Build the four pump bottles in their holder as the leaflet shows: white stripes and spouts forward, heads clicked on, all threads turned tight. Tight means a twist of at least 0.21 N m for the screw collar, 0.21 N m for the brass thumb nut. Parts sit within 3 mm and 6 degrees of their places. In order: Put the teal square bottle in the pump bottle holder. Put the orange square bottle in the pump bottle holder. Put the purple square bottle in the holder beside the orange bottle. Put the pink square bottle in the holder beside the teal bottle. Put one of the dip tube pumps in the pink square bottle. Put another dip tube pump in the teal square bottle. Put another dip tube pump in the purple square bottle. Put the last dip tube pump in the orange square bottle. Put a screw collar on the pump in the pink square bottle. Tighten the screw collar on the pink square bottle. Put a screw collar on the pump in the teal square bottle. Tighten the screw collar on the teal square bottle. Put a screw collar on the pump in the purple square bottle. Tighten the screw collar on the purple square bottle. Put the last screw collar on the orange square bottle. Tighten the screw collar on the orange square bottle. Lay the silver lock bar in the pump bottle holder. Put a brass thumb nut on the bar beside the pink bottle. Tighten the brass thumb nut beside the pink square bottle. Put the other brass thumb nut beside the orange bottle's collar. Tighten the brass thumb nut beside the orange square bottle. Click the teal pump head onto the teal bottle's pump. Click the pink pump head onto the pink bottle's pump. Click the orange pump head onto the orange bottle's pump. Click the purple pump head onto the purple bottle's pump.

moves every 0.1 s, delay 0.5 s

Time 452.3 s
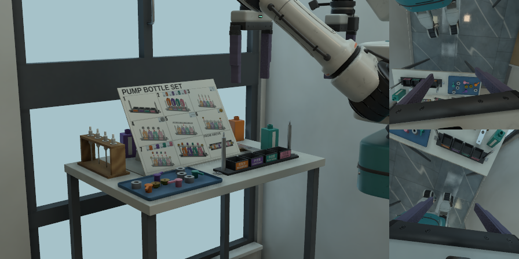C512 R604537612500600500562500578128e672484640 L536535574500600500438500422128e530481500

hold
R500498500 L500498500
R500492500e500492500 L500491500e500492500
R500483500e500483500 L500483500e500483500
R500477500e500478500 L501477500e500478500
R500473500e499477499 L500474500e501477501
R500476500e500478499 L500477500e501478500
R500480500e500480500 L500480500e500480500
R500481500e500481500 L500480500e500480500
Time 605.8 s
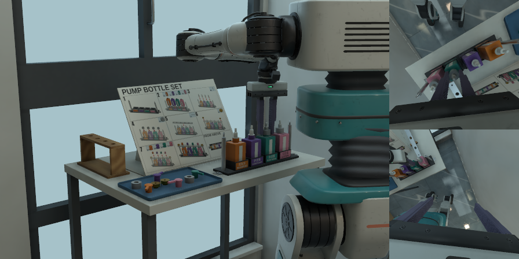C512 R643514642500600500599500513128e711459615 L559591664500600500405499469029e496515624

L500500500500521500500
L500500500500513500500
hold
hold
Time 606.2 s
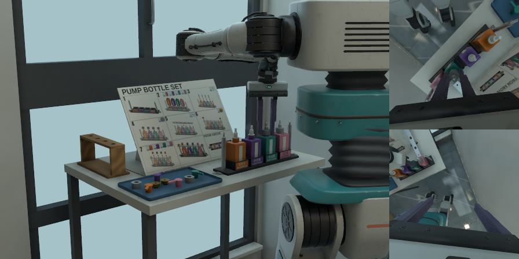C512 R643514642500600500599500513128e711459615 L559591663500600500400500499029e496515624

L500500500500500499510
hold
hold
hold
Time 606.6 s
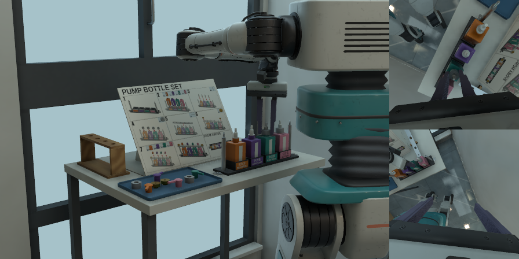C512 R643514642500600500599500513128e711459615 L559591664499600500403500524029e496515624

hold
hold
L500500500500498500500
L500500500500489500500
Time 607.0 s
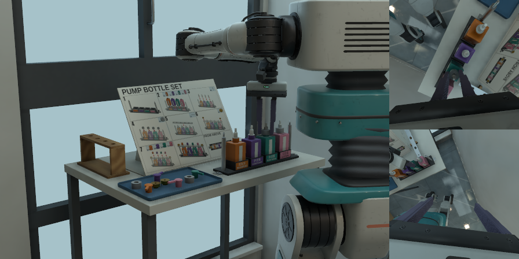C512 R643514642500600500599500513128e711459615 L559591664500600500403500524029e496515624

L500500500500478500500
L500500500500466500500
L500500500500456501500
L500500500500451501500
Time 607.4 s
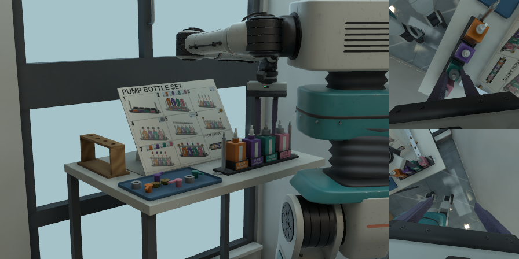C512 R643514642500600500599500513128e711459615 L559591664500600500403500523039e496515624

L500500500501450500500
L500500500501450500500e499501499
L500500500500450500500
L500500501500451500500
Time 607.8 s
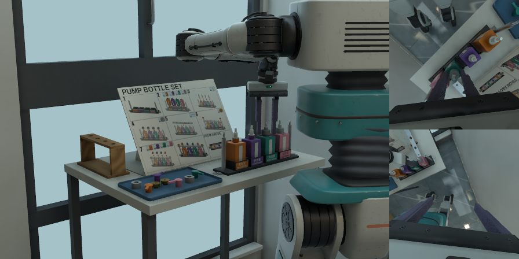C512 R643514642500600500599500513128e711459615 L559591664500600500401500483039e496516624

L500500500500451500500
L500500500500450500500
L500500500500452500500
L500500500500461500500
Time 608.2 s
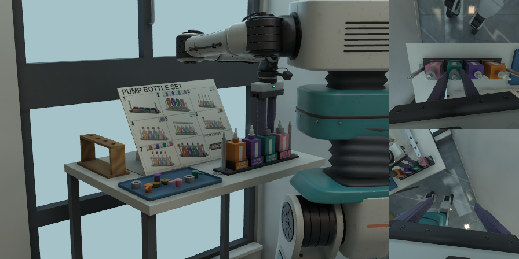C512 R643514642500600500599500513128e711459615 L559591663500600500433500426039e496517624

L500500500500472500461
L500500500500485500500
hold
hold
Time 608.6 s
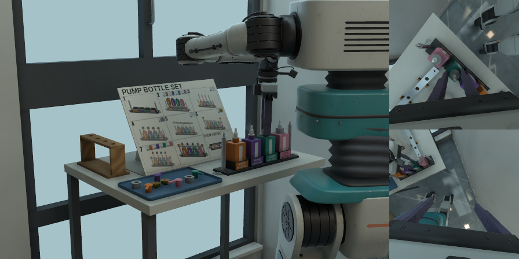C512 R643514642500600500599500513128e711459615 L559591664500600500511500401039e496518623

hold
hold
L500500500501510500500
L500500500500519500500
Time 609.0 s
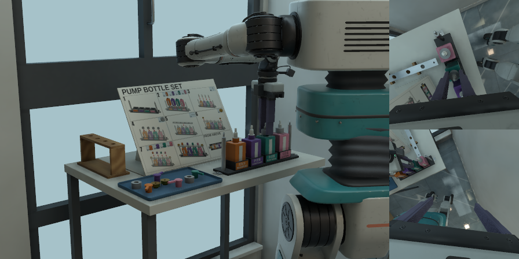C512 R643514642500600500599500513128e711459615 L559591664500600499545499411029e496520623

L500500500500523500500e501494502
L500500500500523500500
L500500500500523500500
L500500501500523500500
L500500501500522500500
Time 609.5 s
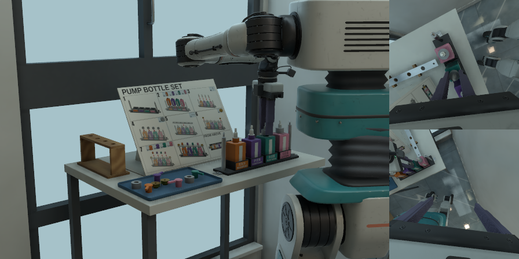C512 R643514642500600500599500513128e711459615 L559591663500600500535500406029e496519623

L500500500500522500500
L500500500501523500500
L500500500501523500500
L500500501500523500500
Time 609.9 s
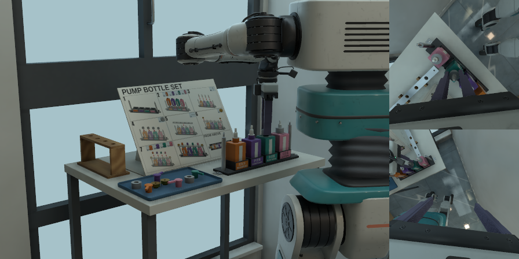C512 R643514642500600500599500513128e711459615 L559591663500600500501500400029e496518624

L500500501500522500500
L500500501500522500500
L500500501501523500500
L500500501501523500500
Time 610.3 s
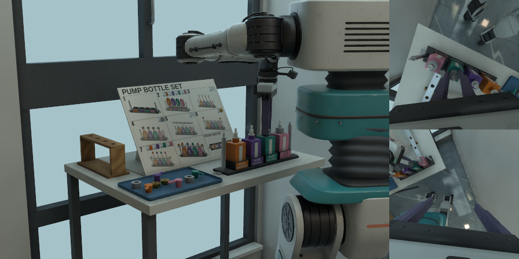C512 R643514642500600500599500513128e711459615 L559591663500600500467500406029e496517624

L500500500500523500500
L500500500500523500500
L500500500500523500500
L500500501500522500500
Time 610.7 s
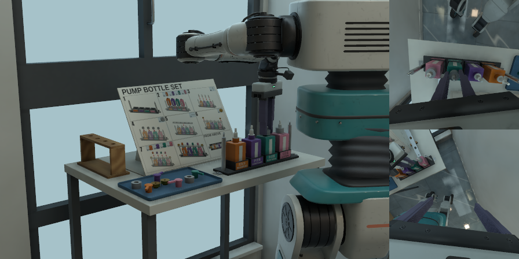C512 R643514642500600500599500513128e711459615 L559591663500600499437500422029e496517624

L500500501500522500500
L500500500501523500500
L500500500501523500500
L500500501500523500500
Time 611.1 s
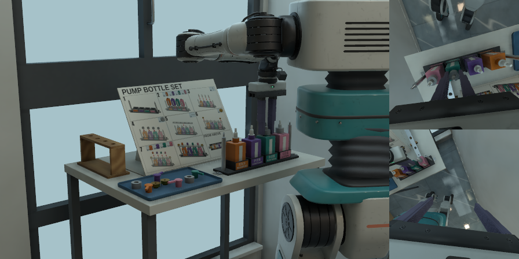C512 R643514642500600500599500513128e711459615 L559591663500600500414500449029e496516624

L500499501500522500500
L500500500501522500500
L500500500501521500500
L500500500500513500500
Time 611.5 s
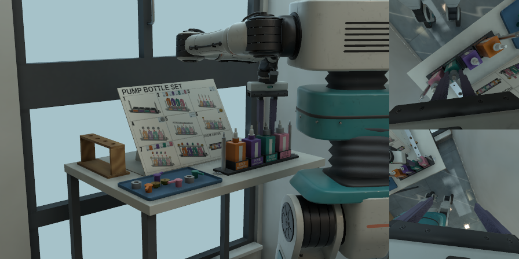C512 R643514642500600500599500513128e711459615 L559591663500600500403500477029e496516624

hold
L500500500500501500500
hold
hold
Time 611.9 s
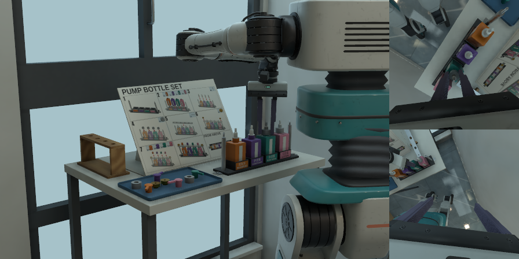C512 R643514642500600500599500513128e711459615 L559591664500600500401500516029e496515624

L500500500500500500510
hold
hold
hold
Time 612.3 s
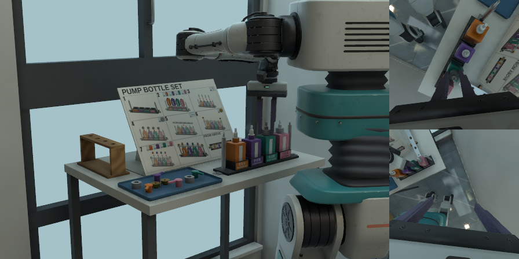C512 R643514642500600500599500513128e711459615 L559591664500600500403500523029e496515624

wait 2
L500500500500498500500
L500500500500488500500
L500500500500476500500
L500500500500462500500e500500500
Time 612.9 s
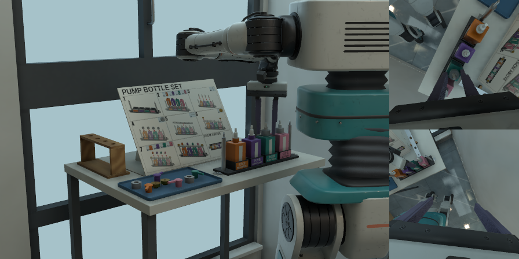C512 R643514642500600500599500513128e711459615 L559591664500600500403500524039e496515624

L500500500500451500500
L500500500500446500500
L500500500500445500500
L500500501501445500500
L500500500501445500500
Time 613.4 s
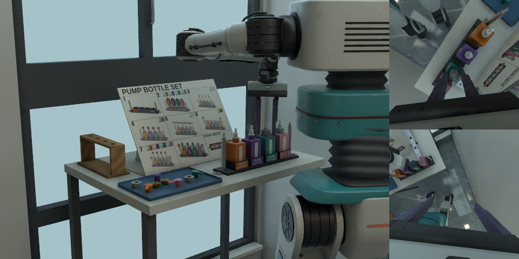C512 R643514642500600500599500513128e711459615 L559591664500600500400500505039e496515624

L500500499500445500500
L500500500500445500500e500501500
L500500501500445500500
L500500500500445500500
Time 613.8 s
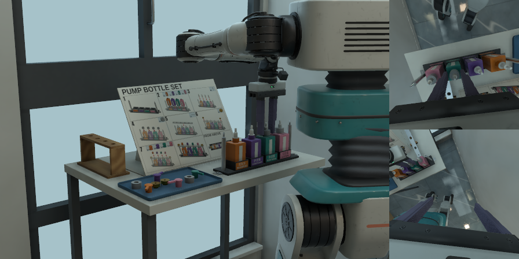C512 R643514642500600500599500513128e711459615 L559591664500600500426500433039e496517624

L500500500500445500500
L500500500500445500500
L500500500500445500500
L500500500500445500500
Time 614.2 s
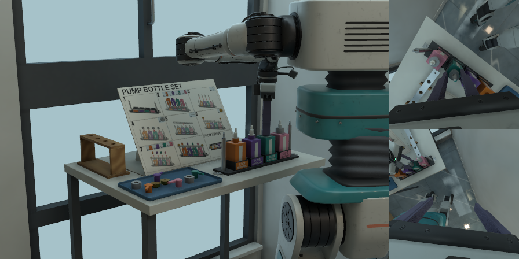C512 R643514642500600500599500513128e711459615 L559591664500600500500500400039e496518623

L500500500501445500500
L500500500500445501500
L500500500500445500500
L500500500500447500500e501502500
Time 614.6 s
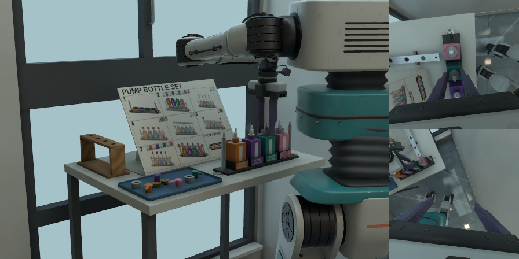C512 R643514642500600500599500513128e711460615 L559591664500600500574500433039e496520623

L500500500500457500500
L501500500500469500461
L501501500500483500500
L500500500
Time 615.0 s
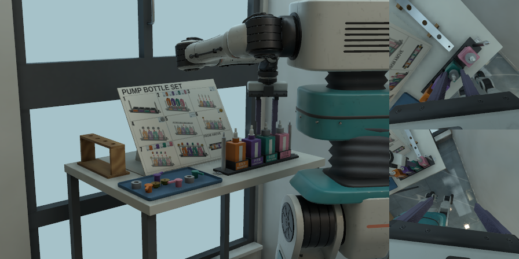C512 R643514642500600500599500513128e711460615 L559591664500600500599500511039e496522623

hold
hold
hold
L500500500500510500492
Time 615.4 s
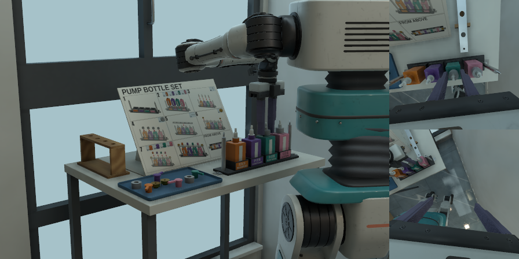C512 R643514642500600500599500513128e711459615 L559591664500600500575500566039e496524622

L500500500500519500500
L500500500500522500500
L500500500500523500500
L500500500500523500500
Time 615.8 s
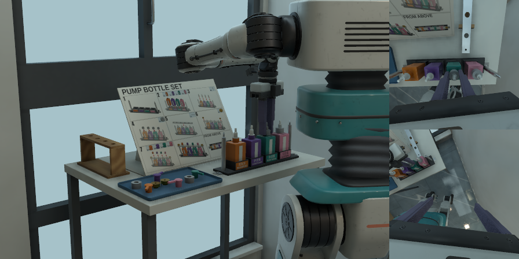C512 R643514642500600500599500513128e711459615 L559591664500600500569500572028e496524622

L500500500500523500500
L500499501500523500500
L500499501501523501500
L500500500501522501500
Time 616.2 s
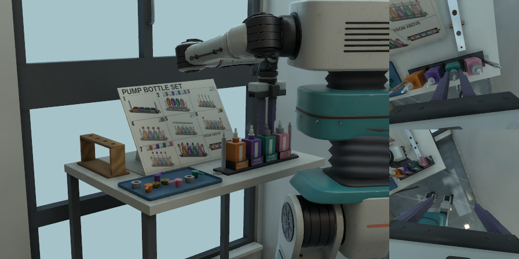C512 R643514642500600500599500513128e711459615 L559591663500600500586500551028e496523622

L499500500500522500500
L499500501500523500500
L499500501501523500500
L500500500501523500500
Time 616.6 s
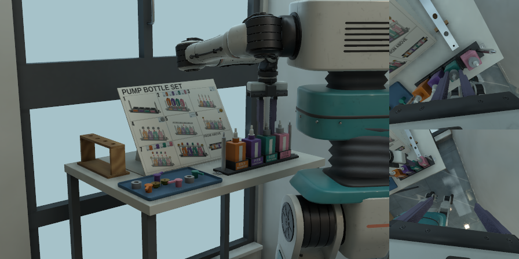C512 R643514642500600500599500513128e711459615 L559591664500600499598500518028e496522623

L500499501500523500500
L500499501500522501500
L500500500501522501500
L500500500501523500500
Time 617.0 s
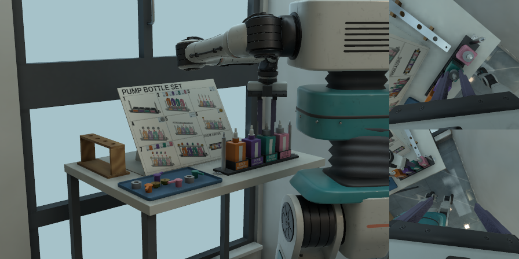C512 R643514642500600500599500513128e711459615 L559591663500600499599500484028e496522623

L499500501501523500500
L499500501500523500500
L500500501501522500500
L500500501501522500500
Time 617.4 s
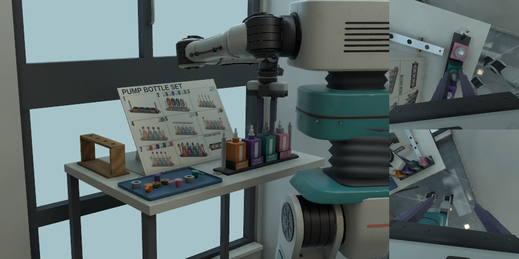C512 R643514642500600500599500513128e711459615 L560591663500600499587500451028e496521623

L500500501501523500500
L500500501501523500500
L500500501501523500500e500494501
L500500501501523500500
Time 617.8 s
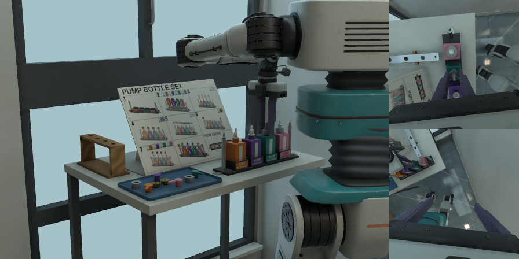C512 R643514642500600500599500513128e711459615 L559591663500600499565499424028e496520623

L500499501501522500500
L500499501501522500500
L500500501501523500500
L501500501501523500500
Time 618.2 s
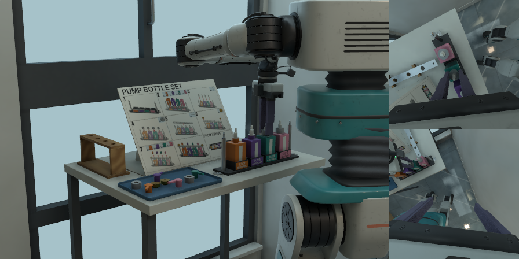C512 R643514642500600500599500513128e711459615 L559591663500600499535499406028e496519623

L501500501501523500500
L501500501501523499500
L501500502501522499500
L500500500500497500500
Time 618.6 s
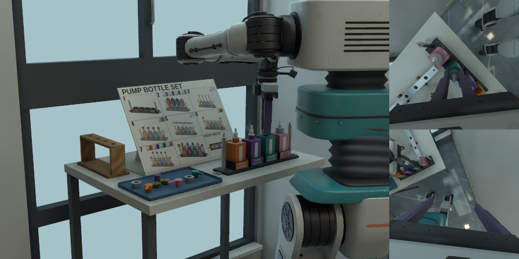C512 R643514642500600500599500513128e711459615 L559591663500600499501499400028e496518624

hold
hold
hold
hold
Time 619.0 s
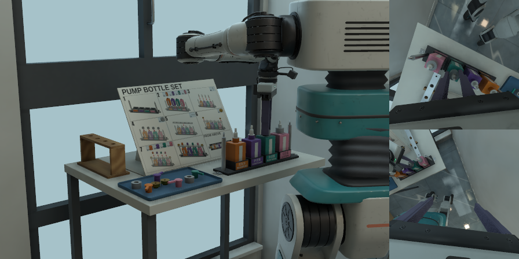C512 R643514642500600500599500513128e711459615 L559591663499600499468499405028e496517624

L500501500500509500500
L500501500500519500500
L500500500500522500500
L500499500500523500500
L500500500500493500500
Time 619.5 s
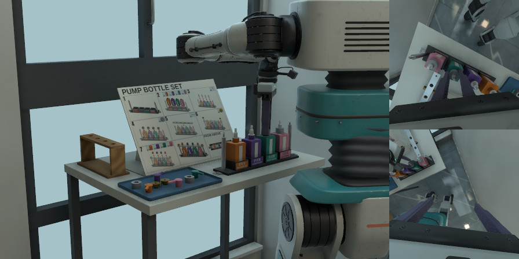C512 R643514642500600500599500513128e711459615 L559591663499600499474499404028e496517624

hold
hold
hold
hold
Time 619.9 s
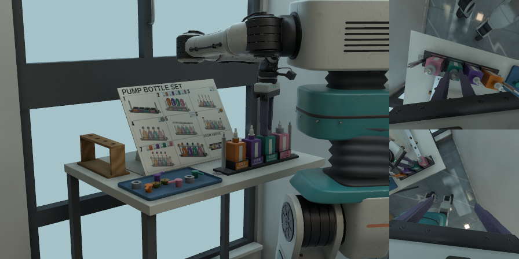C512 R643514642500600500599500513128e711459615 L559591663499600499451499413029e496517624

L500500500500507500500
L500500500500515500500
L500500500500522500500
L500500500500527500500
L500500500499529500500
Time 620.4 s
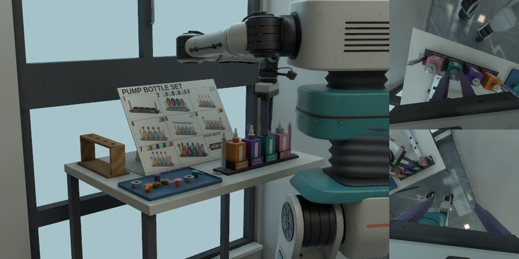C512 R643514642500600500599500513128e711459615 L559591663499600499460499408029e496517624

L500500499499528500500
L500500499500525500500
L500500500500520500510
L499500501500512501500
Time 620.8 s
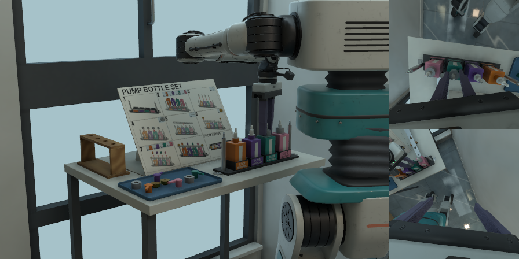C512 R643514642500600500599500513128e711459615 L559591663499600500439500421030e496517624

L500500500
hold
hold
hold
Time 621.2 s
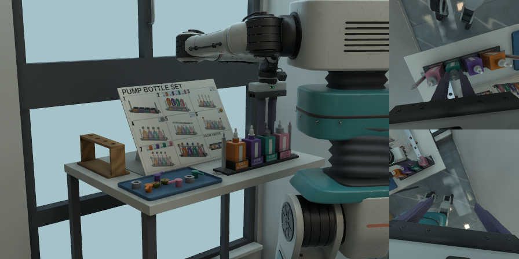C512 R643514642500600500599500513128e711459615 L559591663500600500414500449029e496516624

L500490500
L499478499500499500500
L495464496500496500503
L490456491499492500500
L479462481499483500500
